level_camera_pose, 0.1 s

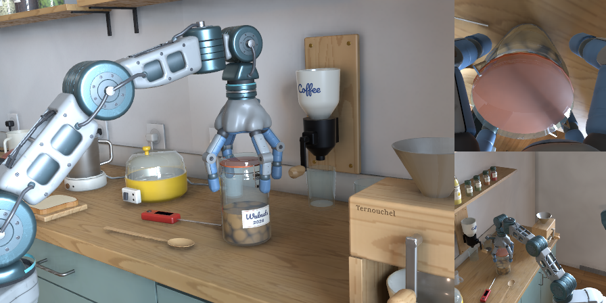R 22 257 1017, 0 100 0, 47 0 -89, 120, tips 0 -70 158, 71 0 158, 0 69 158, -70 0 158. Camera 389, -1 20 98, 100 6 0
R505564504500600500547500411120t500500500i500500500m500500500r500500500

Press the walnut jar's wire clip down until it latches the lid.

R505565505500600500546500411092t500526498i462500496m500463496r538500496
